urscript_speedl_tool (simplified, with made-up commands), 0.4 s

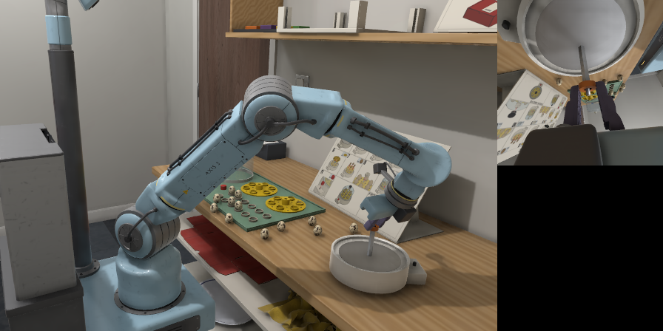R 310 382 827, -23 87 43, -88 0 -47, 22. Base. Camera 514, 1 30 96, 100 -4 0

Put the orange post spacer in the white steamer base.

speedl(in_tool([0.016, 0.000, 0.027, 0.00, 0.00, 0.00]), a=5)
rq_move(195)
set_base([0.000, 0.000, 0.000])
